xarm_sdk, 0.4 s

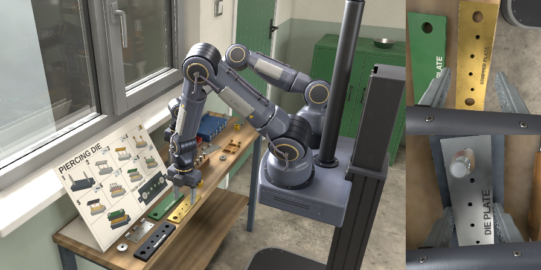R 564 -2 41, 0 0 -100, -100 0 0, 48. L 393 251 50, 0 0 -100, -100 1 0, 55. Base. Camera -135 1178 862, 39 -79 -46, -89 -45 1
right.set_servo_cartesian([563.7, -1.7, 40.9, -179.9, 0.0, -90.2])
right.set_gripper_position(369)
left.set_servo_cartesian([393.4, 251.5, 49.7, 179.8, -0.1, -90.5])
left.set_gripper_position(428)
base.move(0.0, 0.0, 0.0)

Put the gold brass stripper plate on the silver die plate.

right.set_servo_cartesian([563.9, -1.9, 40.1, -180.0, 0.0, -90.8])
right.set_gripper_position(470)
left.set_servo_cartesian([394.0, 250.1, 18.8, 179.9, -0.1, -90.6])
base.move(0.0, 0.1, 0.0)
